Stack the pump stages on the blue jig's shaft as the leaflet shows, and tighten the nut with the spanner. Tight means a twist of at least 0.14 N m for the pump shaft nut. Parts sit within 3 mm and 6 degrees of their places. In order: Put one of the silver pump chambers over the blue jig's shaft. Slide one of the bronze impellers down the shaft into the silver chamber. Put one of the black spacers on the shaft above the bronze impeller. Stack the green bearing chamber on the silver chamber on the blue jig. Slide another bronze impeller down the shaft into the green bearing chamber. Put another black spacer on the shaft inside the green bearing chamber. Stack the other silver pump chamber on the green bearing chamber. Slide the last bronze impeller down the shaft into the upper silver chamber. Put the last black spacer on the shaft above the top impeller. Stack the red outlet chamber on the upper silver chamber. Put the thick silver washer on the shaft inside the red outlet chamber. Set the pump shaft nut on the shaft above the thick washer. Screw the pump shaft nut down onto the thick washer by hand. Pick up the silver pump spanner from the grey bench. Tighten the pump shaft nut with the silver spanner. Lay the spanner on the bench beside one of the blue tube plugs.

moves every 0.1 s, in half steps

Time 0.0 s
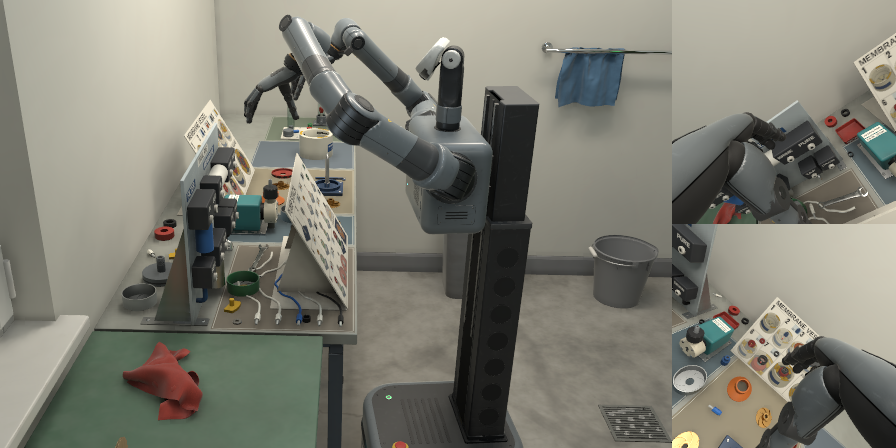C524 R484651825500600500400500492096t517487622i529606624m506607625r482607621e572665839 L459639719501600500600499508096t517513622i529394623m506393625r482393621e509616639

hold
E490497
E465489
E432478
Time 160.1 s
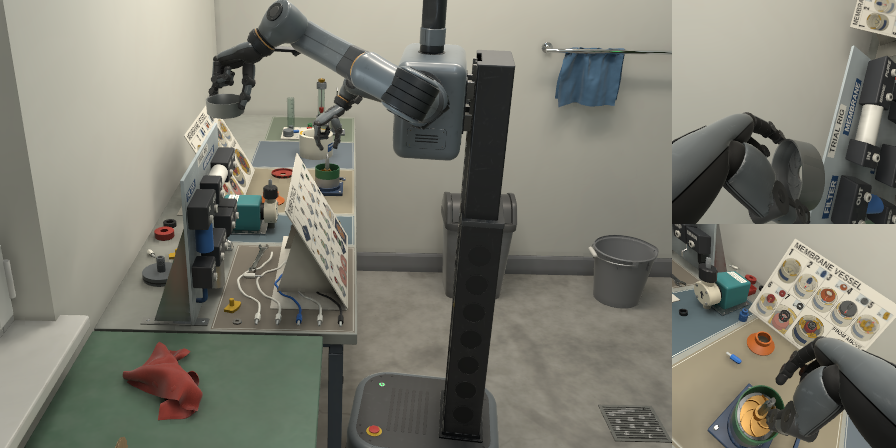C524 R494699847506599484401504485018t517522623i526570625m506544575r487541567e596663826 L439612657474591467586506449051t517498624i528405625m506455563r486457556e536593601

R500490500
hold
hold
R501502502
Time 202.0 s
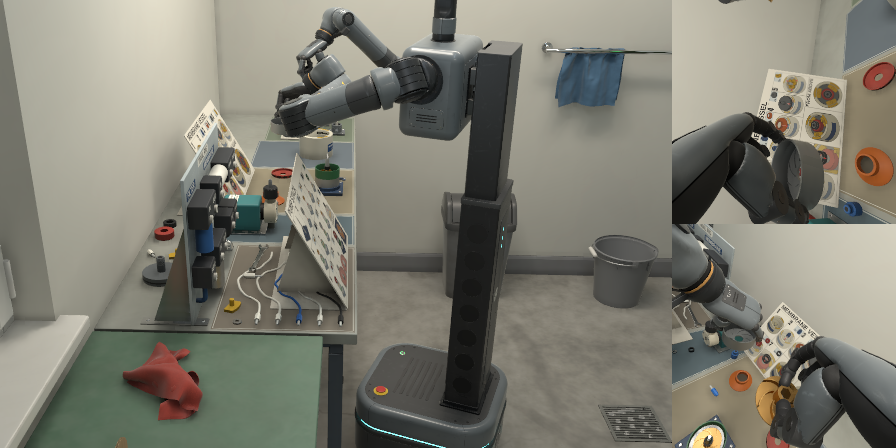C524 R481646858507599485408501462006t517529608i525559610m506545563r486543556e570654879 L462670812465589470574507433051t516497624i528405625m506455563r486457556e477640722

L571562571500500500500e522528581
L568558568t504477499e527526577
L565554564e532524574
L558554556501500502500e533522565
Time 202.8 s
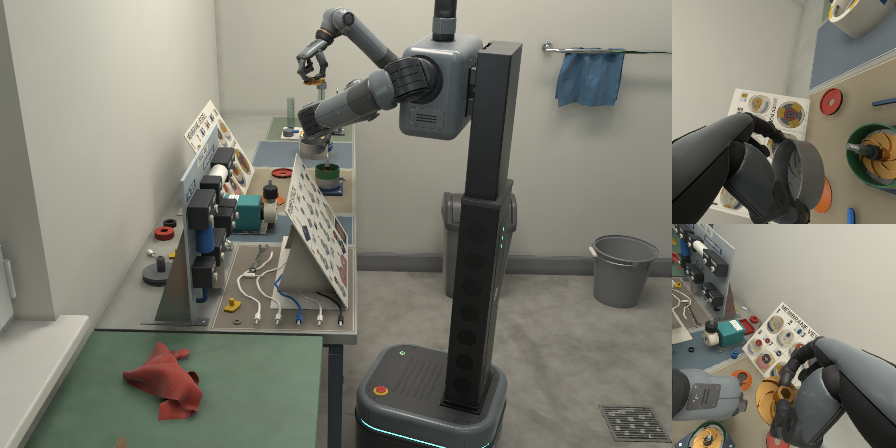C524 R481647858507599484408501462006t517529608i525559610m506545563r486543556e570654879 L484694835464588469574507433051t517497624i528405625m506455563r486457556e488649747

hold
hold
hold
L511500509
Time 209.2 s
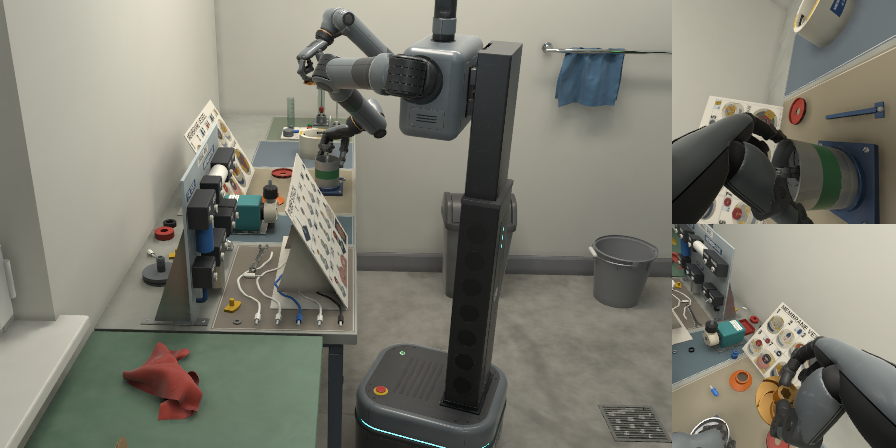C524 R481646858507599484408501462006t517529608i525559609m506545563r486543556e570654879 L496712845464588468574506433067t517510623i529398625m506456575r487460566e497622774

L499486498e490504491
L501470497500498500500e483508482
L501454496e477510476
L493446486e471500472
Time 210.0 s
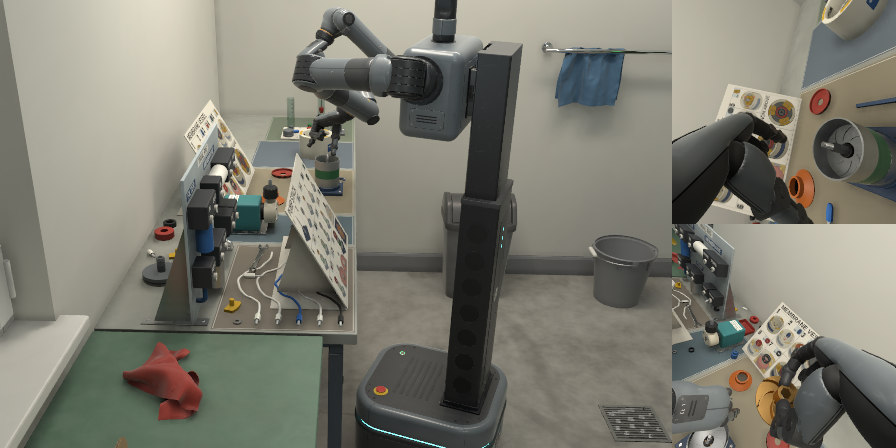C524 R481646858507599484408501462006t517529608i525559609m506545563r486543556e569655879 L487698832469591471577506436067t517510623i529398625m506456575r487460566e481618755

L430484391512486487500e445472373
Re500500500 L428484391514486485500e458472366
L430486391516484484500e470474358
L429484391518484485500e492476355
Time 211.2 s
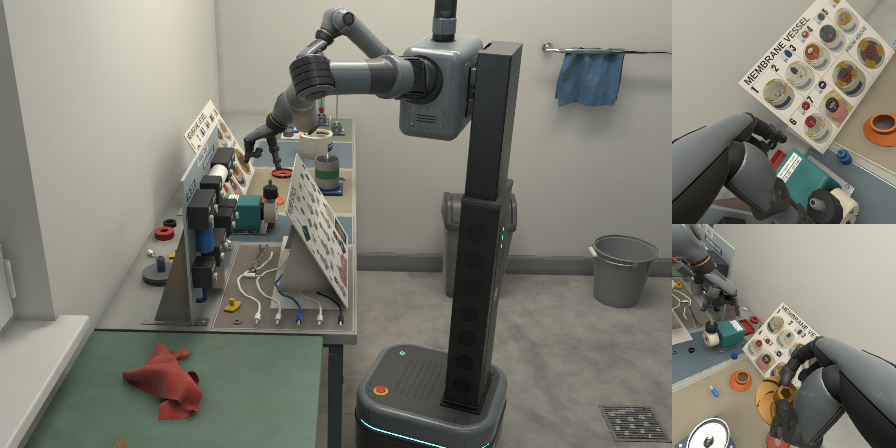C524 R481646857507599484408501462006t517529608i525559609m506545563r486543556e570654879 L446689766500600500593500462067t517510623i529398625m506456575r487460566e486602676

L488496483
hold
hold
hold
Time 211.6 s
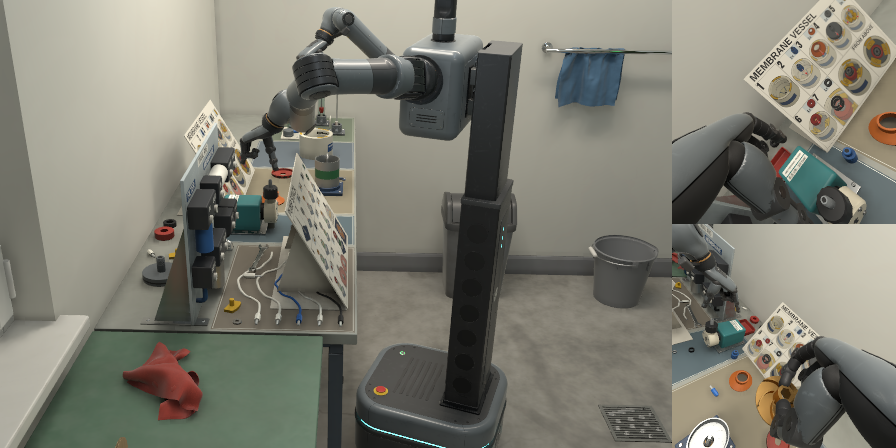C524 R481646858507599484408501462006t517529608i525559609m506545563r486543556e570654879 L444689764500600500593500463067t517510623i529398625m506456575r487460566e488602674

R504512499
R508528499500502500500
R513556500500506500500
R516582499500510500500
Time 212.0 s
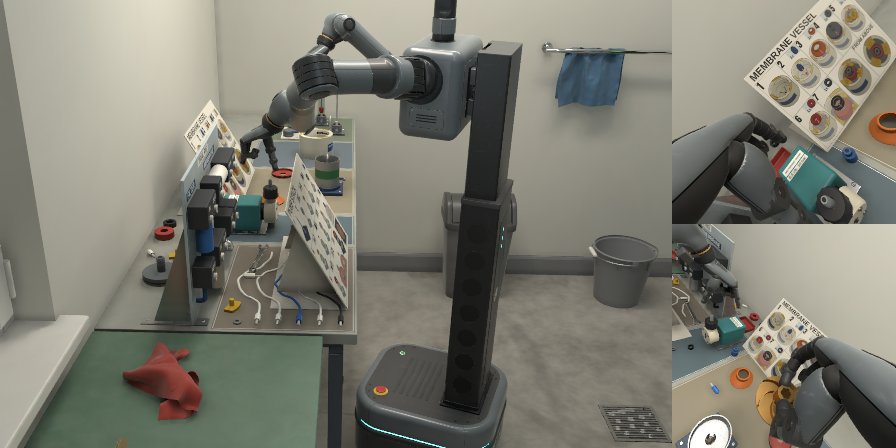C524 R482651858507599484407501463006t517529608i525559609m506545563r486543556e574658878 L444689764500600500593500463067t517510623i529398625m506456575r487460566e488602674

R523604498500514500500
R525614498501516502500
R525620500501516502500
R525618500500516500500
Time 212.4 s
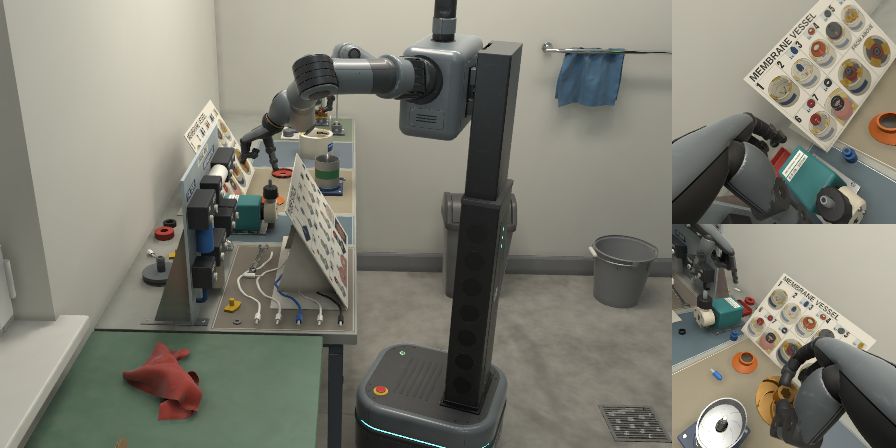C524 R487678858505599484403500474006t517529608i525559609m506545563r486543556e590667872 L444689764500600500593500463067t517510623i529398625m506456575r487460566e488602674

R523608498500512500500
R516594499502510499500
R510566499
R504540499
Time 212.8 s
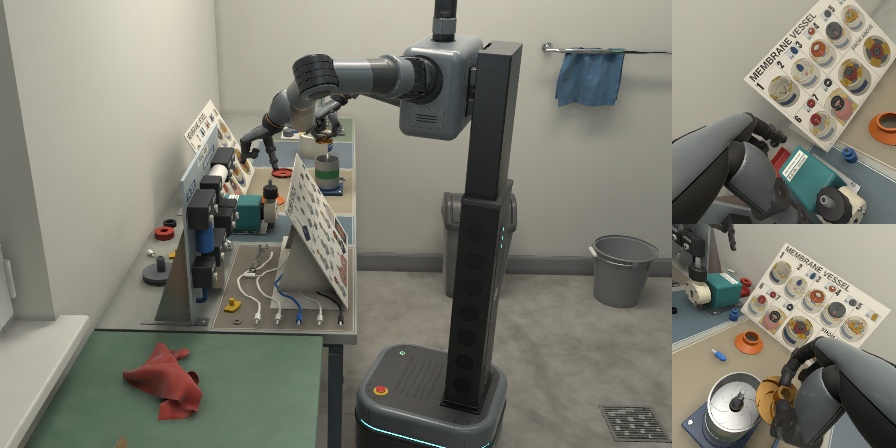C524 R490697857504599483402501481006t517529608i525559609m506545563r486543556e599672865 L444689764500600500593500463067t517510623i529398625m506456575r487460566e488602674

R502518499e503508490
hold
hold
hold
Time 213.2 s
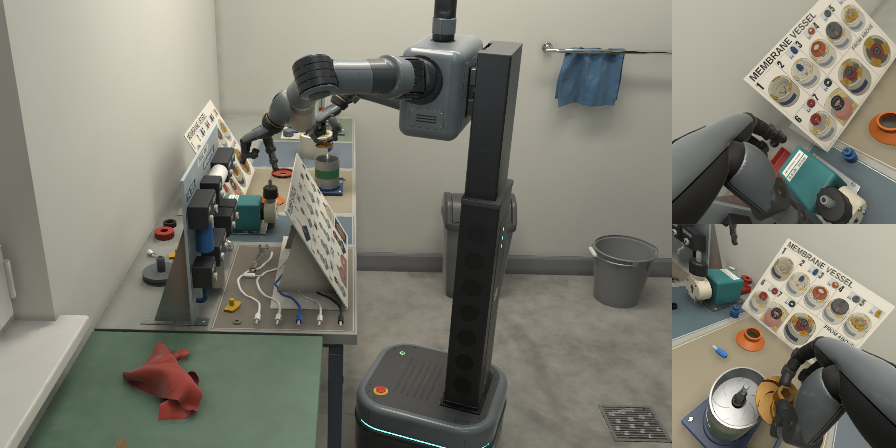C524 R491700857504599484402501481006t517529608i525559609m506545563r486543556e599673864 L444689764500600500593500463067t517510623i529398625m506456575r487460566e488602674

R503498490
R505500477
R508500461501500502500
R511502452
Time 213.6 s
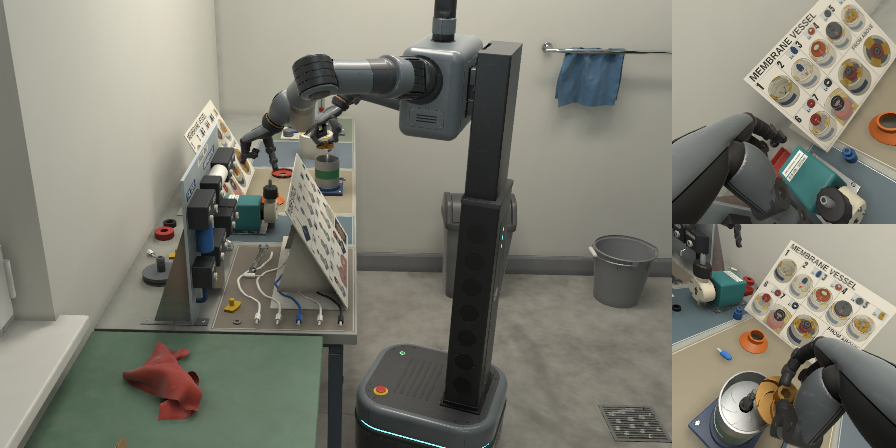C524 R492700853503599484402500481006t517529608i525559609m506545563r486543556e601674863 L444689764500600500593500463067t517510623i529398625m506456575r487460566e488602674

R511508458
R507516472
R504520486
R501524496
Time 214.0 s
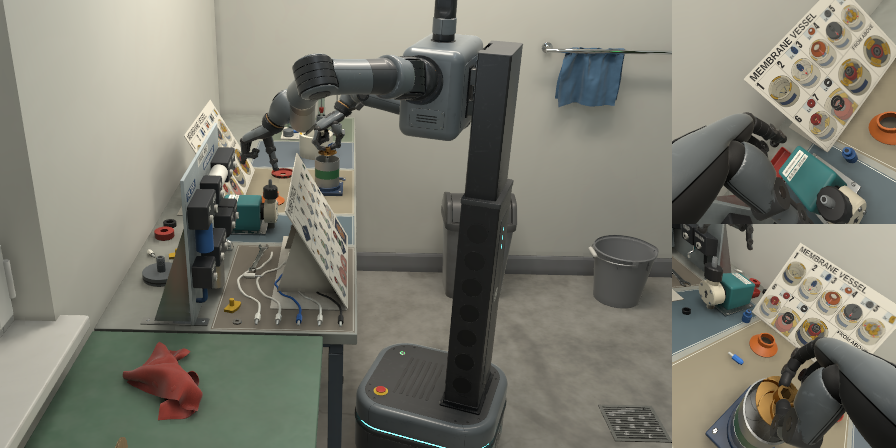C524 R493703846503599484402500481006t517529608i525559609m506545563r486543556e603675860 L444689764500600500593500463067t517510623i529398625m506456575r487460566e488602674

R500522500
R502518499
R502514499
R500512500
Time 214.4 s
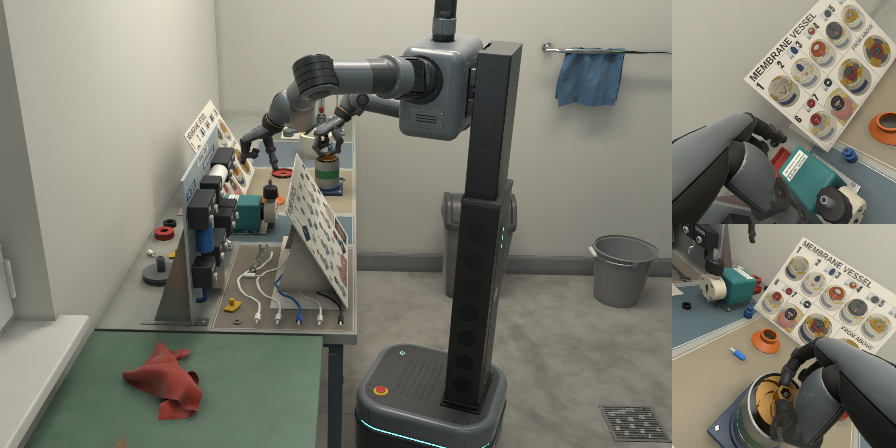C524 R493708846503599484402500481006t517529608i525559609m506545563r486543556e604676859 L444689764500600500593500463067t517510623i529398625m506456575r487460566e488602674

R500512500
R500512500
hold
hold
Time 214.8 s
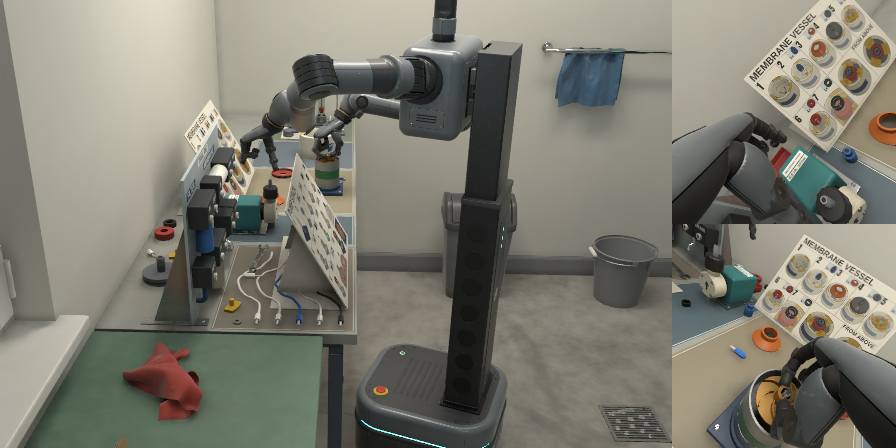C524 R493710846503599484402500481006t517529607i525559609m506545563r486543556e604676858 L444689764500600500593500463067t517510623i529398625m506456575r487460566e488602674

Rt503508497
R500504500t502506498i499494497
Rt501502499i500498499
Rt500499500i500501500
hold
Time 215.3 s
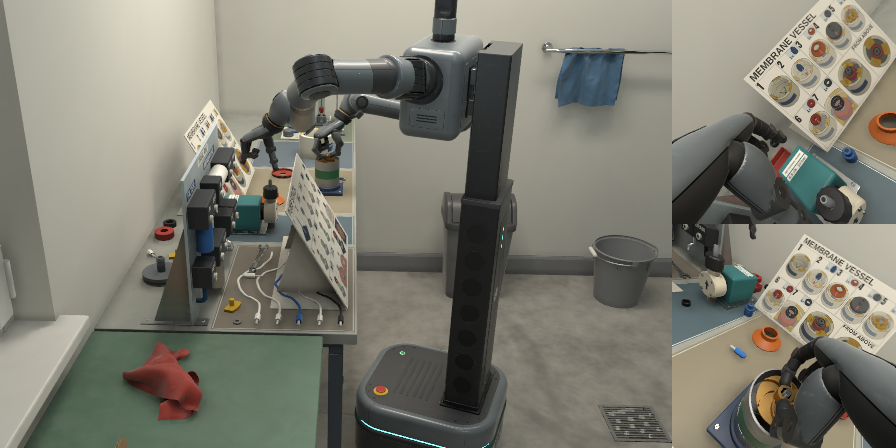C524 R493710846503599484402500481007t517529607i525560609m506545563r486543556e604676858 L444689764500600500593500463067t517510623i529398625m506456575r487460566e488602674

Rt499497500i500502500
Rt499497500i500503500
Rt500494502i501507500m500500502r500499502
Rt500494501i501508500m500499506r500499505
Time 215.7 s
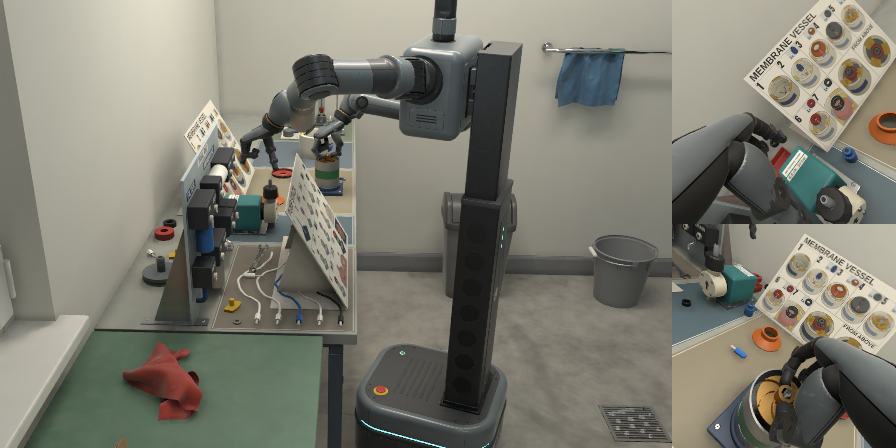C524 R493710846503599484402500481011t517526607i525563609m506545564r486542556e604676858 L444689764500600500593500463067t517510623i529398625m506456575r487460566e488602674

Ri501508500m500498507r500497506
Rt500496500m500499507r500498506
R500500500t500501501i500502501m500500506r500499506
R500494500t501502500i500498500
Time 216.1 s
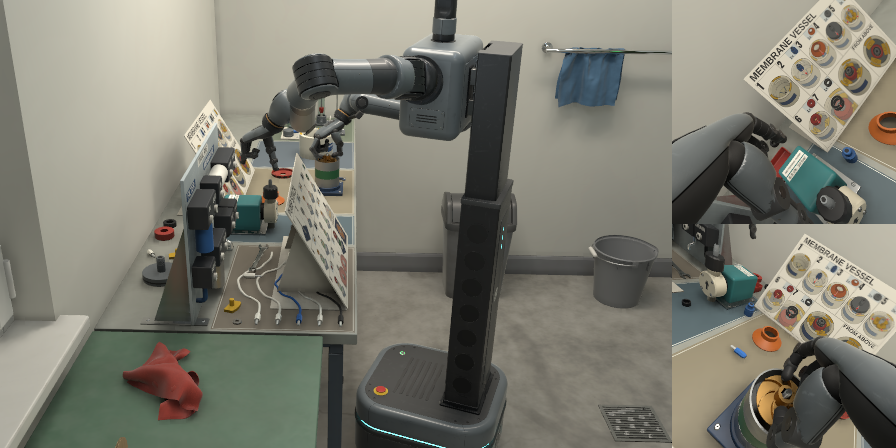C524 R493710846503599484402500481018t517521607i526570608m506543571r487540563e604676858 L444689764500600500593500463067t517510623i529398625m506456575r487460566e488602674

R500488500t501505499i500495499m500501500r500501500
R500476500t501508497i499492497m500500497r500500497
R500470500i499493498r500500497
R500474500t499498500i500502501m500500502r500500502
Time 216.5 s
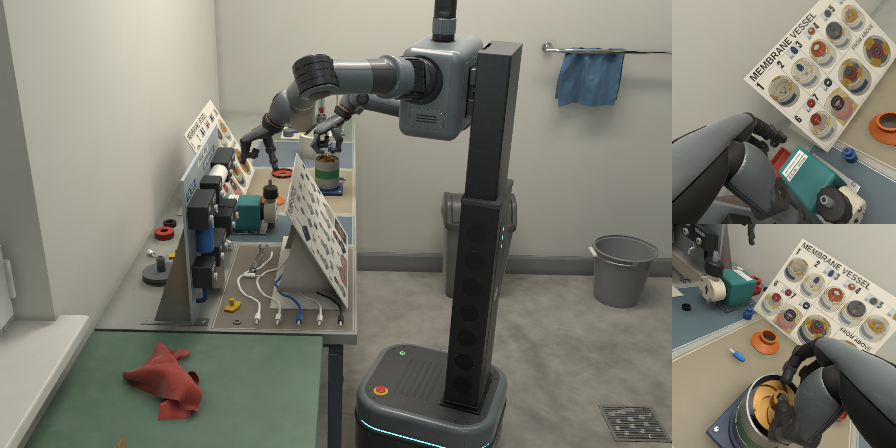C524 R493706846503599484402500481008t518529606i525562606m506544571r487540563e603676860 L444689764500600500593500463067t517510623i529398625m506456575r487460566e488602674

R500482500t499496502
Ri500505502r500500503
hold
hold
Rt500499501i500502502
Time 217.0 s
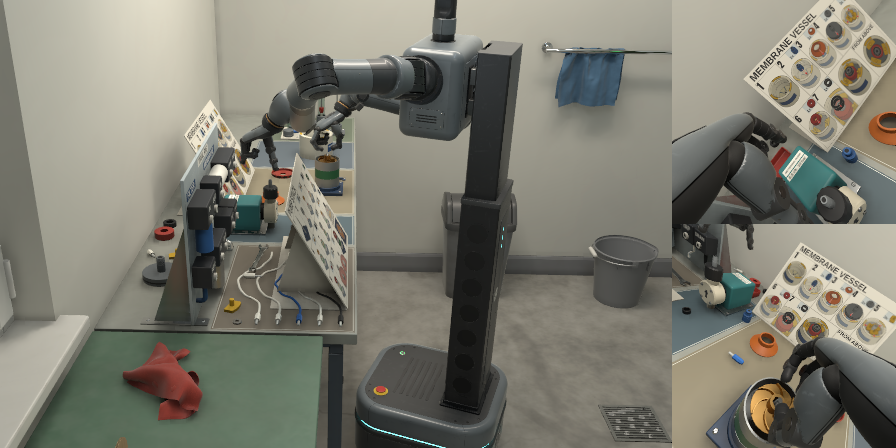C524 R493703846503599484402500481014t517525608i526567609m506544574r487540566e603675860 L444689764500600500593500463067t517510623i529398625m506456575r487460566e488602674

Rt500494508i501509511
Rt500481515i502523516
Rt500471514i503530513
R500498500t500470507i502525505
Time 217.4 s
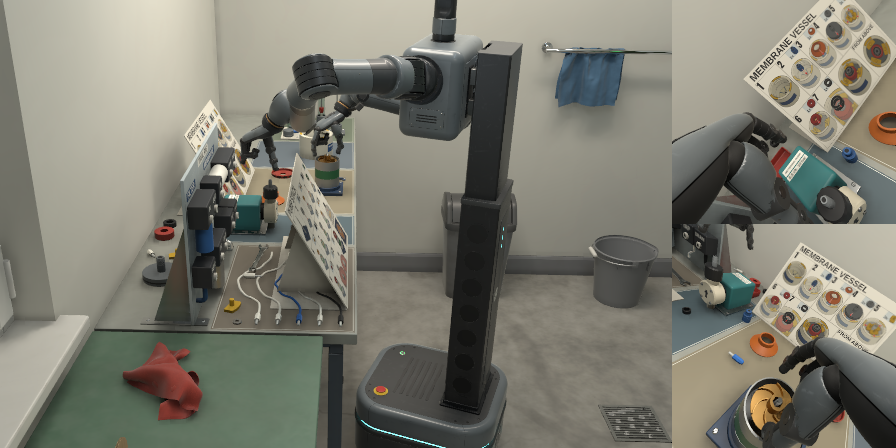C524 R493703846503599484402500481051t517502624i528595626m506544574r487540566e603675860 L444689764500600500593500463067t517510623i529398625m506456575r487460566e488602674

hold
Ri501506498
Rt500496499
hold
hold
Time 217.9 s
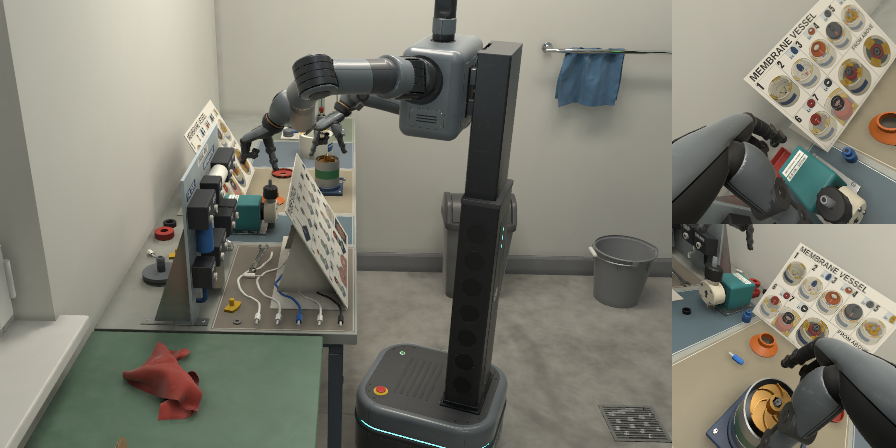C524 R493703846503599484402500481069t517487622i529601625m506544574r487540566e603675860 L444689764500600500593500463067t517510623i529398625m506456575r487460566e488602674

hold
R504500505501500497500t500506502i499497500
R505500507502500495500t500512502i499491500
R502500506t500513502i499490500
Rt500512500
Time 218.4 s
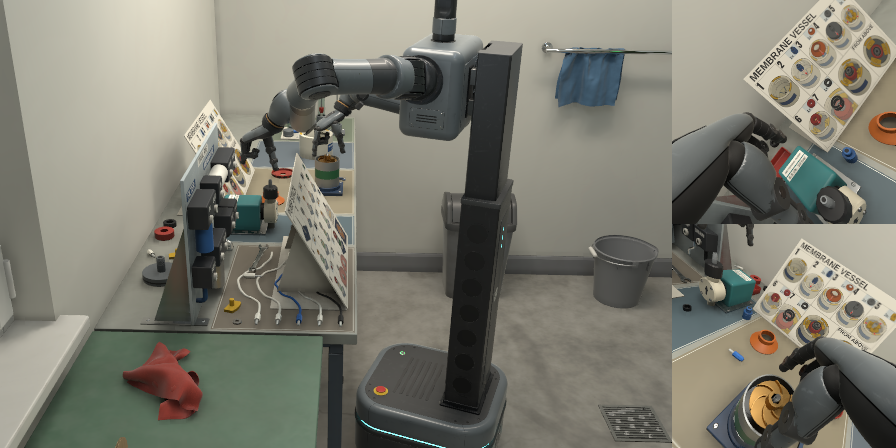C524 R494703847505599485402502482057t517495624i528594627m506544574r487540566e602675861 L444689764500600500593500463067t517510623i529398625m506456575r487460566e488602674

Rt500509500i499494499
Rt500509499i499491499
Rt500511500i499490500
Rt500510500i499489500
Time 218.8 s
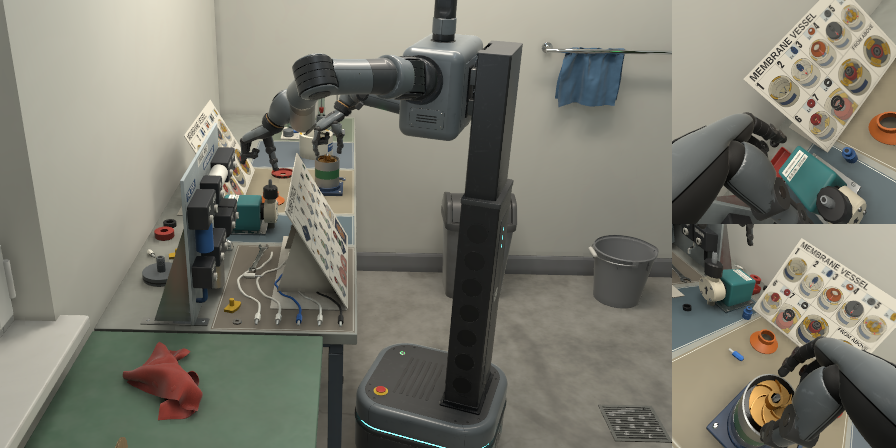C524 R494703847505599485402502482037t517509624i527582625m506544574r487540566e602675861 L444689764500600500593500463067t517510623i529398625m506456575r487460566e488602674

Rt500510500i499488500
Rt500508500i499495500
Rt500507500i499494500
Rt500500499i499494499
